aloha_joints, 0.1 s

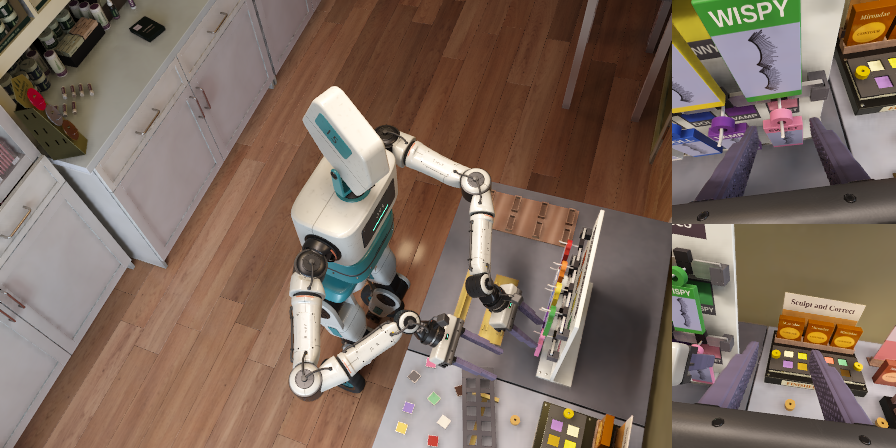R joints 73 65 -76 128 24 -59 70, 588 -233 280, 91 11 -41, 13 -99 0, 63. L joints 89 -3 -102 67 50 -73 87, 652 -48 152, 67 7 -74, 11 -99 0, 64. Torso joints 383. Base. Camera 681 -841 1897, -35 42 -83, 87 47 -13
[1.556, -0.059, -1.774, 1.166, 0.880, -1.267, 1.521, 0.50, 1.275, 1.142, -1.320, 2.226, 0.425, -1.031, 1.219, 0.49, 0.383, 0.000, 0.000, 0.000]

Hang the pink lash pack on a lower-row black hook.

[1.592, -0.010, -1.765, 1.332, 0.885, -1.352, 1.599, 0.50, 1.276, 1.141, -1.321, 2.226, 0.426, -1.033, 1.219, 0.49, 0.383, 0.000, 0.000, 0.000]
